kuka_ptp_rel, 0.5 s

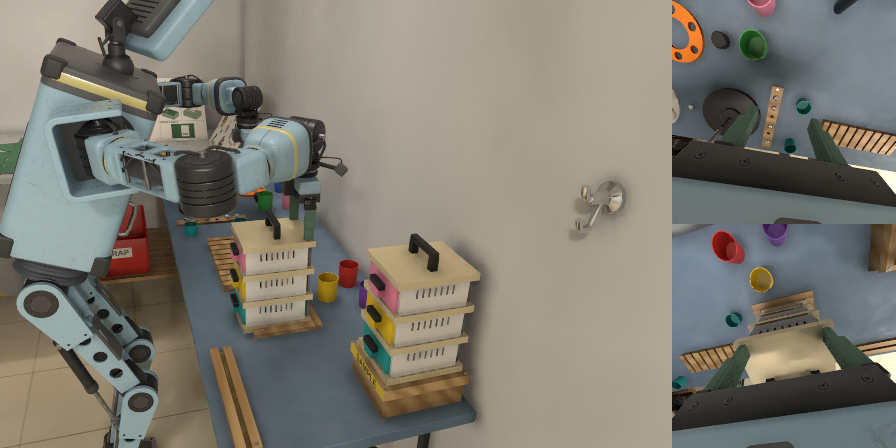R joints 118 65 -91 112 95 -94 46, 445 -339 227, 0 0 -100, 1 -100 0, 102. L joints 103 48 -78 116 88 -97 67, 436 212 191, 0 0 -100, 1 -100 0, 70. Torso joints 453. Base. Camera 97 -1440 738, 34 85 -40, 94 -34 6

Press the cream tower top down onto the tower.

R: PTP_REL {A1 -0.35, A2 -0.36, A3 0.25, A4 -0.62, A5 0.12, A6 -0.24, A7 -0.28}
L: PTP_REL {A1 0.13, A2 -0.16, A3 0.04, A4 -0.21, A5 0.06, A6 -0.11, A7 -0.05}
